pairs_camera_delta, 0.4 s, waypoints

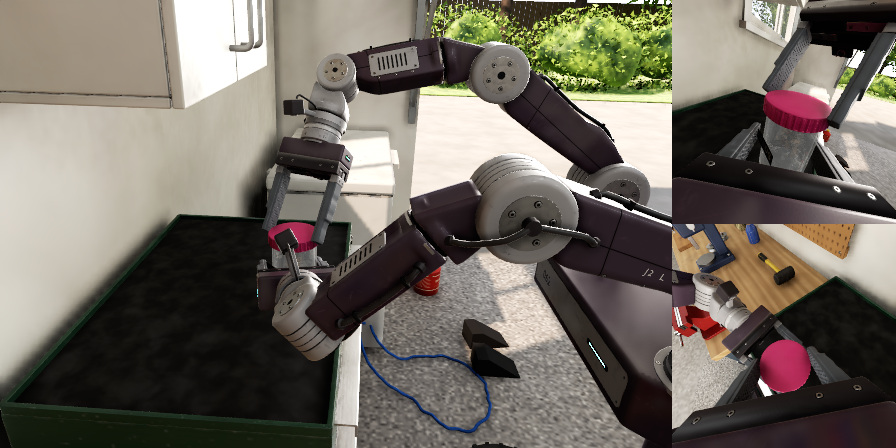R -67 10 765, -27 95 -15, -89 -19 41, 78. L -75 71 803, -18 -15 97, 98 -4 17, 79. Camera 515, 2 -91 -41

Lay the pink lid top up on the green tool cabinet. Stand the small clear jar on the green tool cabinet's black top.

R: position x=+16 y=-24 z=+37 rotation rx=-0.1 ry=+0.1 rz=+0.2 grip=-10 | L: position x=-17 y=+35 z=-12 rotation rx=+0.3 ry=-7.0 rz=-3.2 grip=-10
